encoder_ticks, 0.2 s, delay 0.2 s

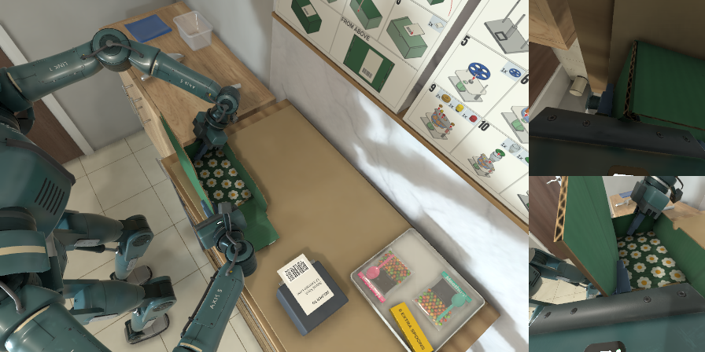R joints 74 65 -94 104 -26 49 -94, 411 -135 81, -4 93 -37, 100 6 3, 3. L joints 98 5 -127 55 -39 94 43, 454 66 32, -58 1 -82, 6 -100 -6, 14. Torso joints 357. Base. Camera 354 -522 815, 27 46 -85, 88 -47 2
2894,2789,979,3234,1749,2607,977,3,3159,2100,607,2677,1609,3120,2532,14,357,0,0,2048

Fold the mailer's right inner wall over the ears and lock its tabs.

2898,2788,977,3227,1745,2610,985,0,3121,2078,598,2624,1610,3149,2511,14,355,0,0,2048
